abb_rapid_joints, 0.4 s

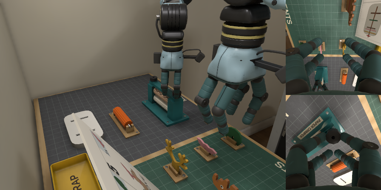R joints 56 32 -86 109 59 -86 5, 372 -70 111, 0 0 -100, 31 95 0, 22, tips 19 -19 131, 19 19 131, -19 9 128, -19 -9 128. L joints 33 60 -49 132 -116 98 80, 344 214 194, -1 0 -100, 94 33 0, 40, tips 19 28 131, 19 -28 131, -19 -28 131, -19 28 131. Torso joints 815. Base. Camera 534 510 411, -11 -88 -46, -99 14 -3
T_ROB_R: MoveAbsJ [56.4,32.5,-85.9,109.1,58.6,-85.7,4.6], vmax, fine, tool0;
T_ROB_R: g_MoveTo 21.7;
T_ROB_R: Set_thumb [18.7,-18.8,131.2];
T_ROB_R: Set_index [18.6,19.1,131.2];
T_ROB_R: Set_middle [-18.6,9.2,128.4];
T_ROB_R: Set_ring [-18.6,-8.9,128.5];
T_ROB_L: MoveAbsJ [33.3,60.3,-48.8,132.3,-115.7,98.3,79.9], vmax, fine, tool0;
T_ROB_L: g_MoveTo 40.1;
T_ROB_L: Set_thumb [18.6,28.4,131.0];
T_ROB_L: Set_index [18.6,-27.9,130.9];
T_ROB_L: Set_middle [-18.6,-27.9,130.9];
T_ROB_L: Set_ring [-18.6,27.9,130.9];
Set_torso [814.9];
Set_base [0.0,0.0,0.0];

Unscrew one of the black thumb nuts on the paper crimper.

T_ROB_R: MoveAbsJ [64.3,28.8,-94.5,107.8,63.1,-81.4,-55.3], vmax, fine, tool0;
T_ROB_R: g_MoveTo 6.6;
T_ROB_R: Set_thumb [18.5,-14.1,130.0];
T_ROB_R: Set_index [18.6,12.6,129.2];
T_ROB_R: Set_middle [-18.6,11.9,129.1];
T_ROB_R: Set_ring [-18.6,-11.6,129.2];
T_ROB_L: MoveAbsJ [33.4,60.4,-48.7,132.4,-115.5,98.4,79.9], vmax, fine, tool0;
T_ROB_L: Set_thumb [18.6,28.4,130.6];
T_ROB_L: Set_index [18.6,-27.6,130.7];
T_ROB_L: Set_middle [-18.6,-27.5,130.7];
T_ROB_L: Set_ring [-18.6,27.6,130.7];
Set_base [-0.1,-0.2,0.0];
